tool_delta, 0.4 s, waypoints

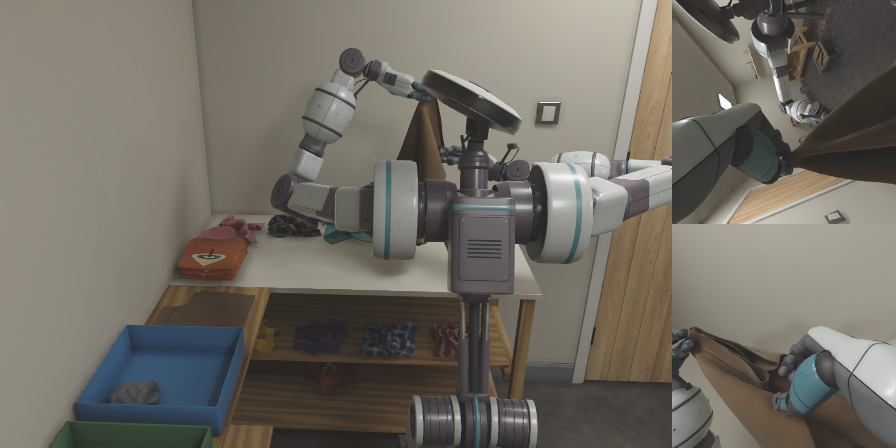R 349 621 1936, -100 -1 1, 1 -2 100, 30, tips 22 33 153, 30 83 154, 6 83 154. L 279 420 1942, 79 35 50, -53 -1 85, 0, tips 21 -46 154, 31 -64 155, 6 -60 154. Base. Camera 1815, 0 41 91, 100 0 0

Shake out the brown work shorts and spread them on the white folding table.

R501499500500499501499t500500499i500500500m500500500 L499499500t505464484i496526488m501508495 B500500500
